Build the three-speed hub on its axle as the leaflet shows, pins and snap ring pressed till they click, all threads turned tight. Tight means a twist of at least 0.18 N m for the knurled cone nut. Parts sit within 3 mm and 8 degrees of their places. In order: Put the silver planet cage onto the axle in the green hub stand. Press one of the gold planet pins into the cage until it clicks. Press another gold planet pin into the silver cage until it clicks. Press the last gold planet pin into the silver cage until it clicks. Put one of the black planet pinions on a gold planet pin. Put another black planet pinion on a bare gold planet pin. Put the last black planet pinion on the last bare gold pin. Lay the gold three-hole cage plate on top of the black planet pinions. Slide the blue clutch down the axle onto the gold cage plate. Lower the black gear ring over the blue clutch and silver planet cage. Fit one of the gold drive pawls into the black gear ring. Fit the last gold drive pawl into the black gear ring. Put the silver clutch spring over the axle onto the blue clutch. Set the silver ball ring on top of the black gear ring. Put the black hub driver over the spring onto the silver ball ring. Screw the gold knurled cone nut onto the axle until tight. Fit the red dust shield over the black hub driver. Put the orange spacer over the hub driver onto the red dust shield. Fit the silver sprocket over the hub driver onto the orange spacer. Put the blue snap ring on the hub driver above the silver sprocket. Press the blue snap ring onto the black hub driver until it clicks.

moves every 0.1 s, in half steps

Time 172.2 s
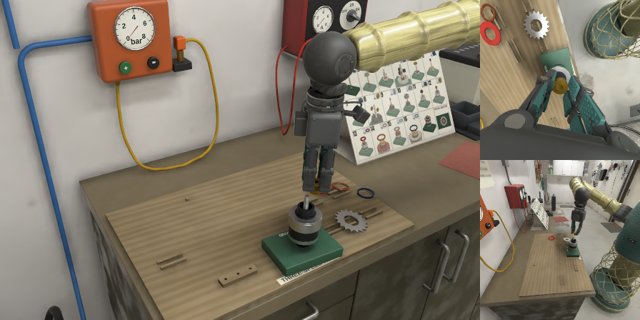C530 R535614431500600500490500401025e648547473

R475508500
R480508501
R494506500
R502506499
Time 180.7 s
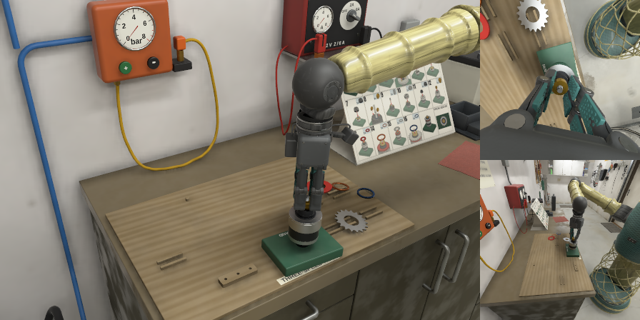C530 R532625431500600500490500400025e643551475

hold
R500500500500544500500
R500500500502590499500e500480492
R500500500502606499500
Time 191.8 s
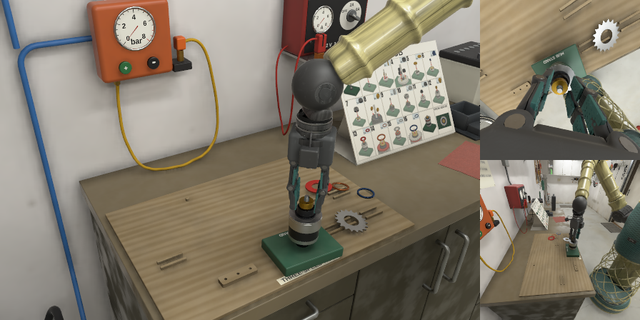C530 R532625432500600500598500482034e631501440

R500500500500394500500e527556563
R499500496500394500500
R499500498500394500500e520558553
R500500500498394501500
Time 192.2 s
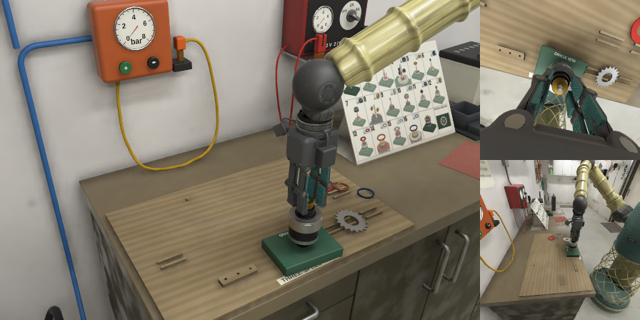C530 R532625431500600501581500559034e637513452

R500500500498394501500e516554543
R500500500500394500500
R499502498500394500500e509546535
R499500498500394500500e509548533
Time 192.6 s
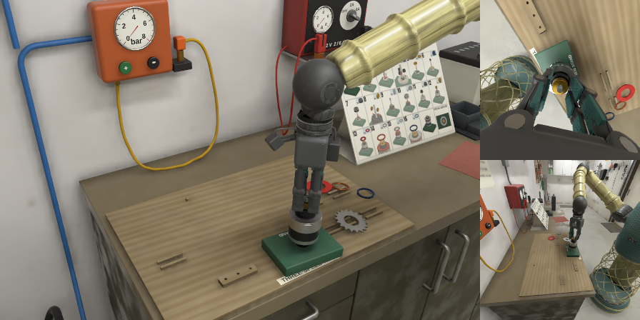C530 R532625431500600500514500599034e640524460

R500500500500394500500
R500500500500396500500e504540524
R499500498500396500500
R499500498500394500500e504538522
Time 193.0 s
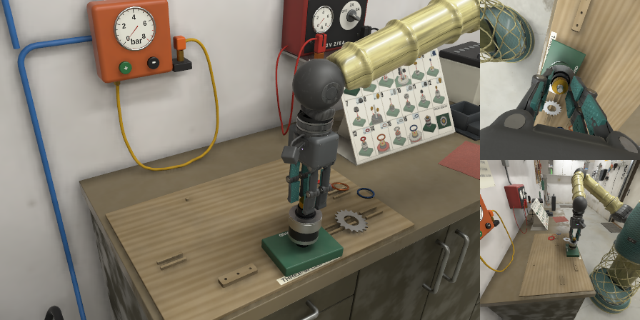C530 R532625431500600500439500579034e642532466

R499500498500394500500
R500500500500394500500e501536518
R500500500499394498500
R499500498499394498500e500532516
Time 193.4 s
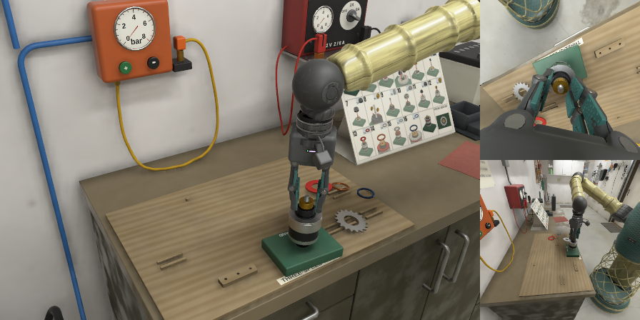C530 R532625432500600500401500511034e642540470

R498500499498394501500
R500500500498394501500
R500500500500394500500e501526512
R499500498500394500500
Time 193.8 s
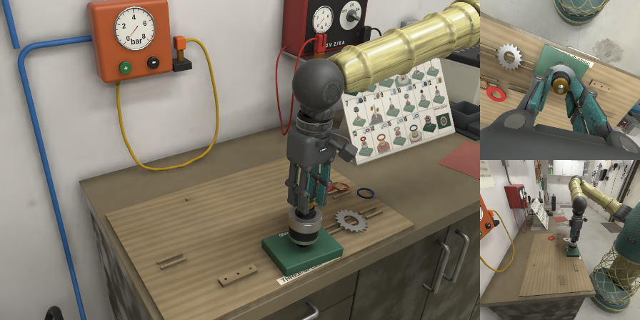C530 R532625431500600500423500436034e642546473

R499500498500394500500e501528512
R500500500500396500500
R500500500498402501500
R499498498498436501500e502516506
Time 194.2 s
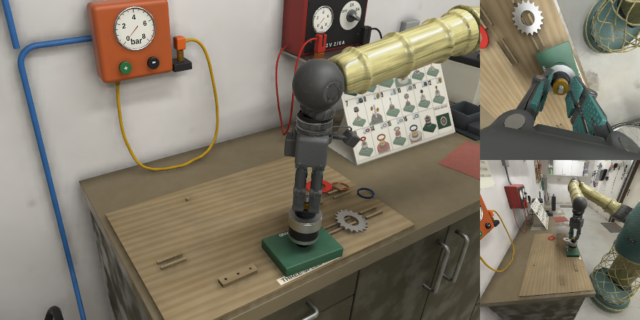C530 R532625432500600500480500402034e643550475

R499500498
hold
R499498498500500500466
R499498498
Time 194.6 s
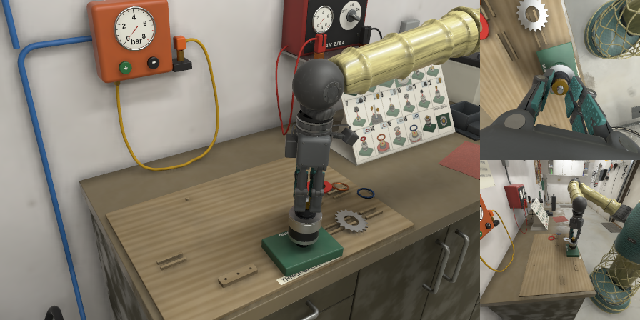C530 R532625431500600500490500400025e643552475

hold
hold
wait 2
R500500500502542499500
R500500500502586499500e498482492
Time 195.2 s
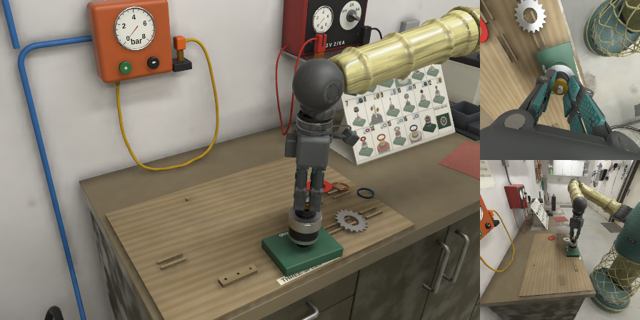C530 R532625431500600500478500402025e643551475

R500500500502604499500
R500500500502606499500e497476490
R500500500502606499500
R500500500502606499500e497474488
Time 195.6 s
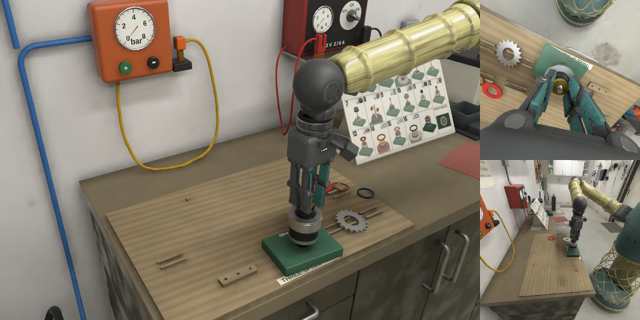C530 R532625431500600500415500447025e643546473

R501500502502606499500
R501500502501606498500e496470486
R501500502501606498500
R501500502502606499500e498468484
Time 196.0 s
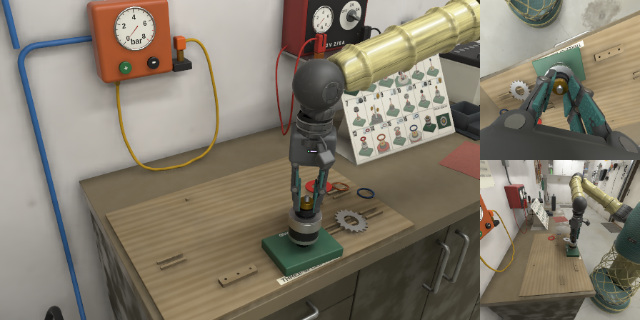C530 R532625431500600500401500514025e642540470

R501500502501606498500
R501500502501606498500e495466483
R502500501501606498500
R502500501501606498500e494464479
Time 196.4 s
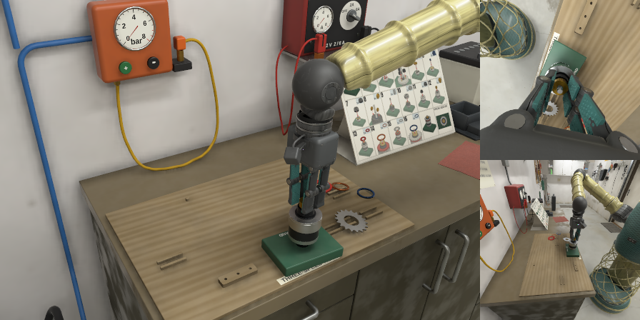C530 R532625431499600500449500586025e642533466

R502500501501608498500
R502500501501608498500e491458473
R502500499501606498500
R502500499501606498500e490456470
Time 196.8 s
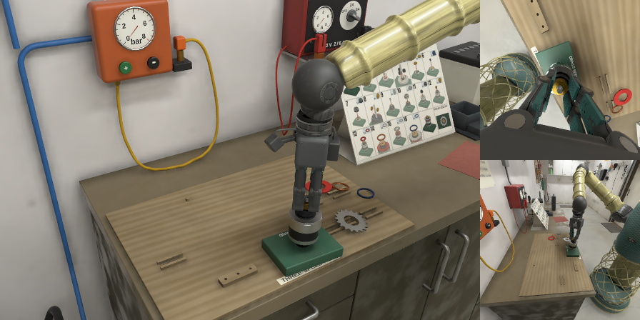C530 R532625431500600500518500598025e640524460

R502500499501606498500
R502500499502606499500e486450462
R502500499502606499500
R502500499501606498500e481446453
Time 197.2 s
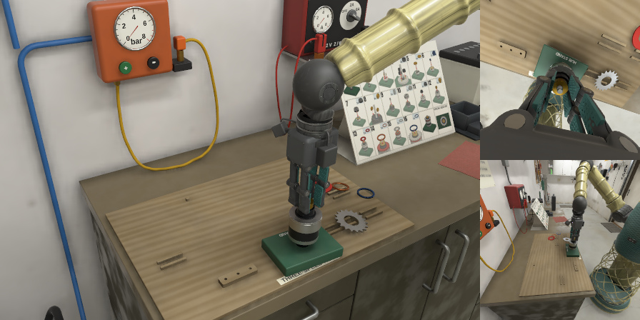C530 R532625432499600500583501556025e637514453

R502500499501606498500
R501500498501606498500e474444443
R501500498501606498500
R501500498501602498500e466444437
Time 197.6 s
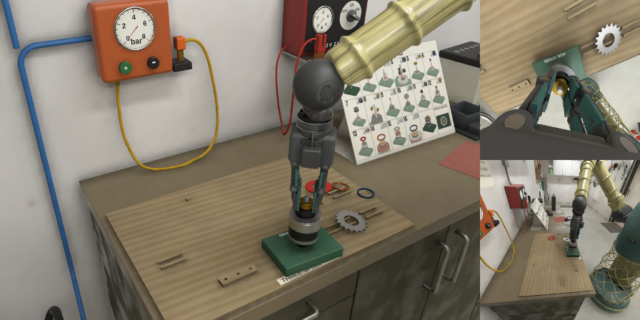C530 R532625432499600500595500470025e632502441

R501500498501566498500
R499500498499524498500
R500500500499504498500
hold
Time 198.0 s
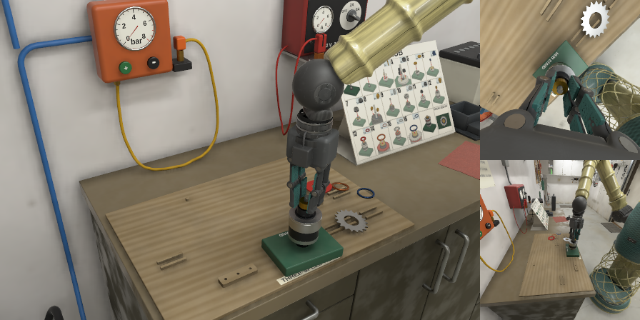C530 R532625432500600500582500443025e629497435

R499500498500500500510
R499500498500500500509
hold
R500500500
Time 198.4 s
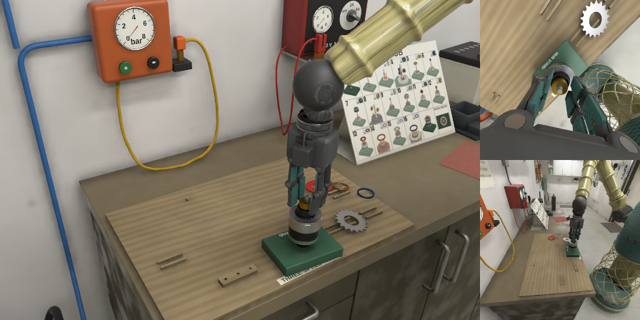C530 R532625431500600500582500443034e629497435

R500500500499494498500
R500500500500458500500
R499500498500418500500e524544551
R500500500500398500500
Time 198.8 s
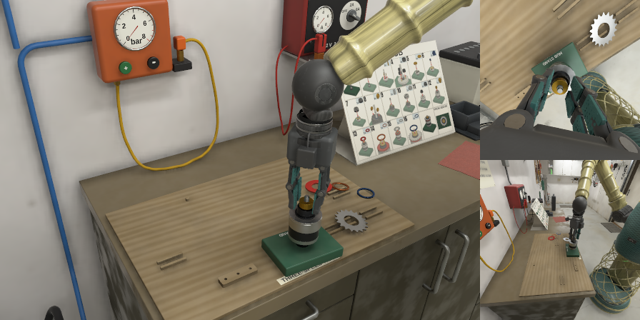C530 R532625431500600500596500471034e632502441

R501500502500394500500e527558561
R499500498500394500500
R499500498500394500500e520556551
R499500498499394498500
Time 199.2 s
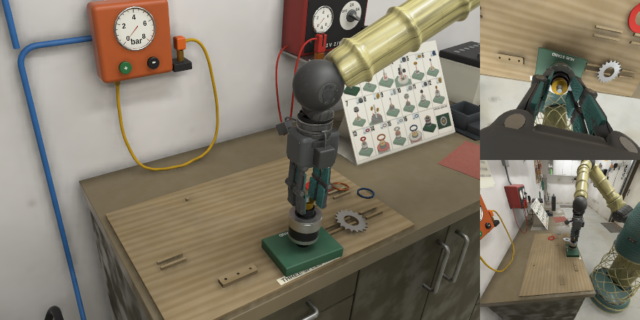C530 R532625431500600501592500540034e637514453

R500502500498394499500e513554542
R500500500498394501500
R500500500500396500500e512548536
R499500498500396500500
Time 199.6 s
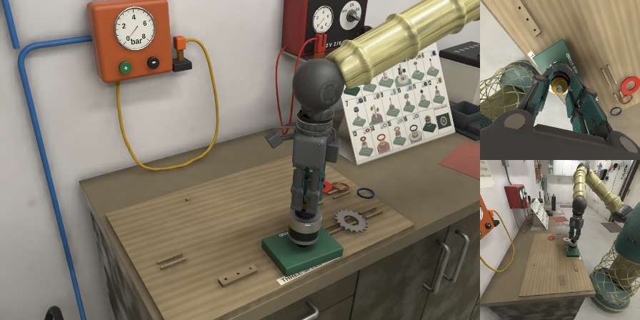C530 R532625432500600500526500597034e640525461

R499502498500394500500e507542527
R499500498500394500500
R500500500500394500500e506540523
R500500500498394501500
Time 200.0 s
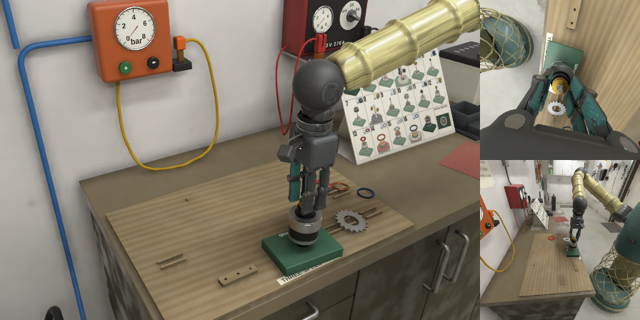C530 R532625431500600501449500586034e641533466

R500500500498394501500e503536520
R499500498500394500500
R499500498500394500500e500532516
R499500498500394500500
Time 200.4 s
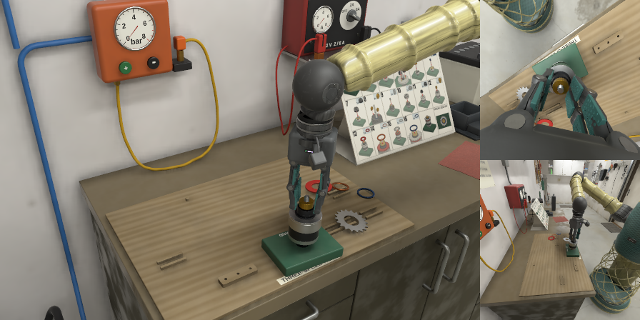C530 R532625431500600500405500533034e642540470

R500500500500394500500e502530514
R499500498500394500500
R499500498500394500500e499530513
R498498499500394500500
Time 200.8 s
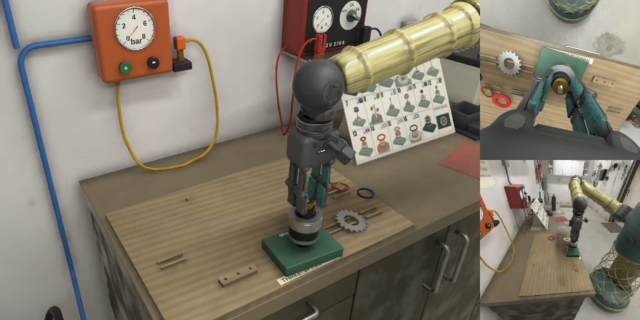C530 R532625431500600500416500446034e642546473

R500500500500394500500e501526510
R500500500500396500500
R500500500498400499500e501524510
R499498498499434498500
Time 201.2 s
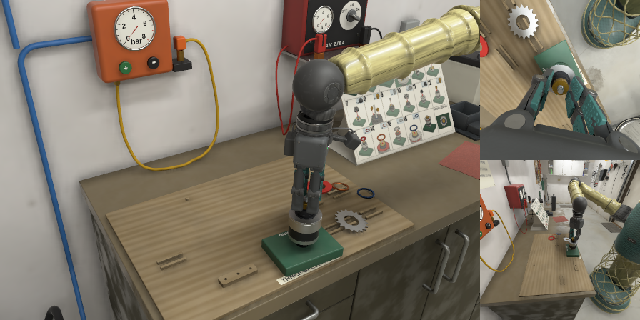C530 R532625432500600500479500402034e643551475

R499502498500474500500
hold
R500498500500500500466
hold
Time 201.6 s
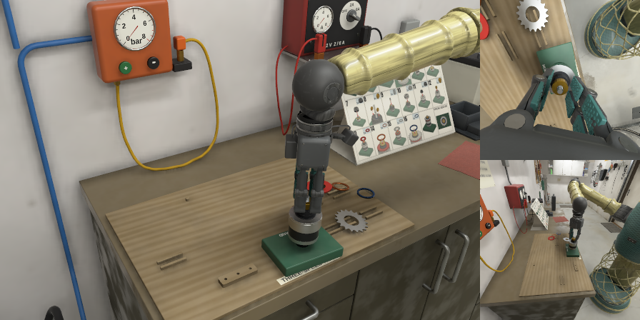C530 R532625431500600500490500400034e642552475

hold
hold
hold
hold
R500500500500542500500
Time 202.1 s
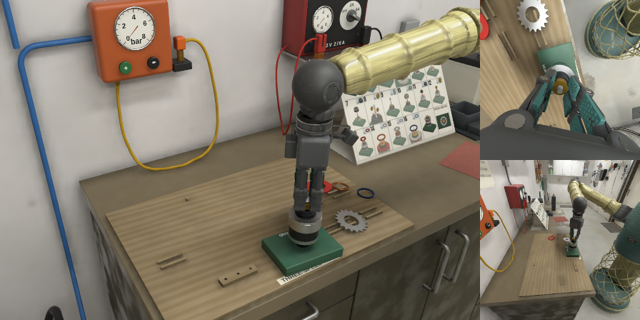C530 R532625431500600500490500400025e642552475

R500500500500586500500e500484494
R500500500500604500500
R500500500502606499500e500478492
R500500500502606499500
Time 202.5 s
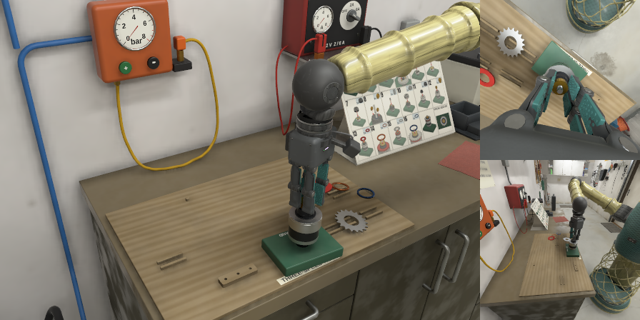C530 R532625431500600500428500431025e642548474

R500500500502606499500e497476488
R500500500502606499500
R501500502502606499500e496472486
R501500502502608499500
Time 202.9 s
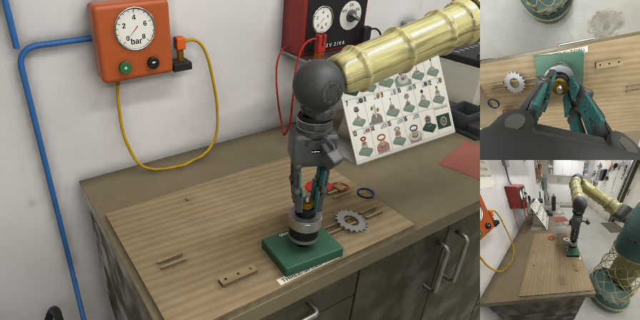C530 R532625431500600500400500504025e642542471

R501500502501608498500e496468485
R501500502501606498500
R501500502501606498500e495466483
R502500501501606498500
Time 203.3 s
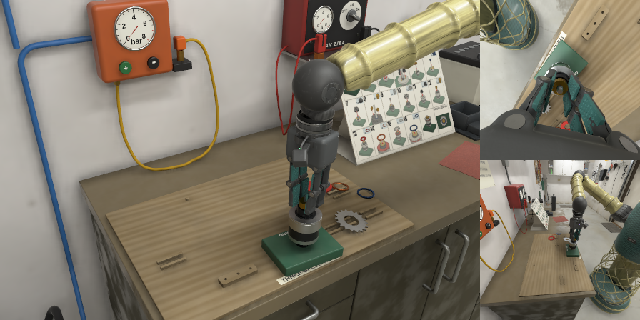C530 R532625431500600500426500568025e642536468

R502500501501606498500e494464479
R502500501501606498500
R502500499501606498500e491460475
R502500499501606498500
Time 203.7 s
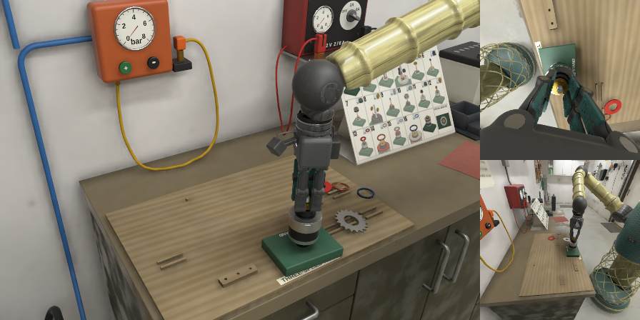C530 R532625431500600500507500600025e640528463

R502500499502606499500e490456470
R502500499502606499500
R502500499499606498500e486452462
R502500499501606498500e483450461
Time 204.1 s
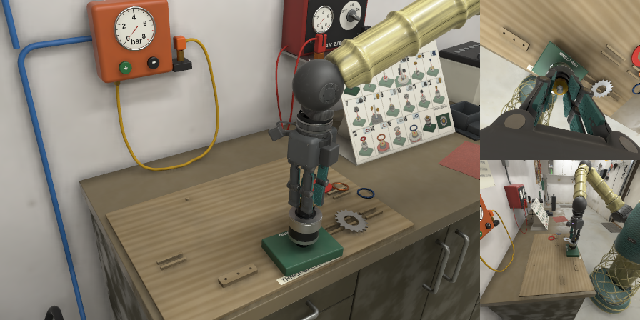C530 R532625431500600500577500564025e638518456

R502500499501606498500
R502500499501608498500e478444450
R501502498501606498500
R501502498502596499500e475448447
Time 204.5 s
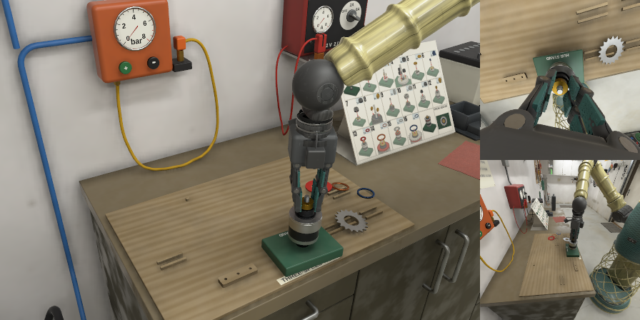C530 R532625432500600500600500490025e634506446

R501500498502582499500
R501500498499562498500
R502500499499542498500e486478473
R502500499500524500500
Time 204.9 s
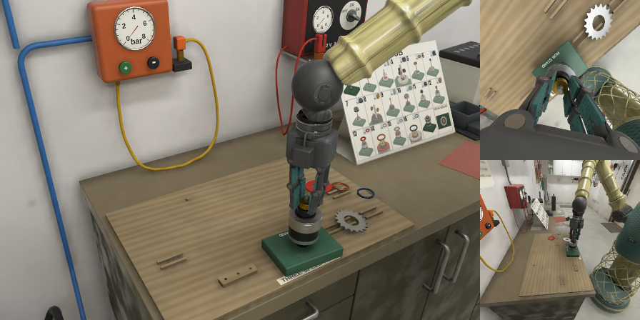C530 R532625431500600500585500447025e630499438

hold
hold
R500500500501538498500e484480473
R500500500501570498500
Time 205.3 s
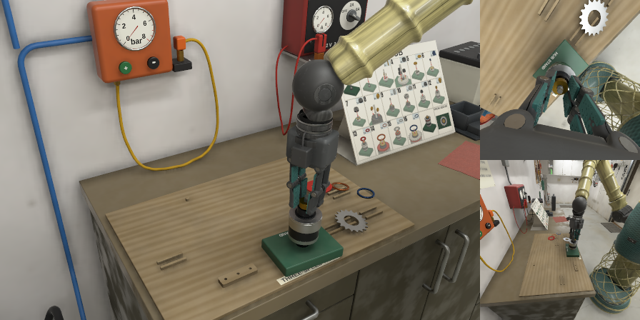C530 R532625431500600500576500434025e629497435

R500500500502554499500
hold
R502500499500506500500
hold
